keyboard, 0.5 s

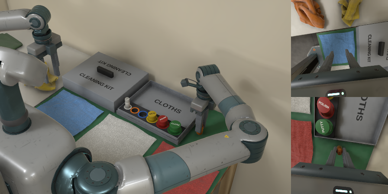R 222 1011 1008, 0 100 0, 58 0 82, 24. L -376 859 1141, 1 100 0, 58 0 81, 49. Base. Camera 1048, 0 65 76, 100 0 0

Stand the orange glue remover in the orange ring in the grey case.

R> a10 r59 w4 x6
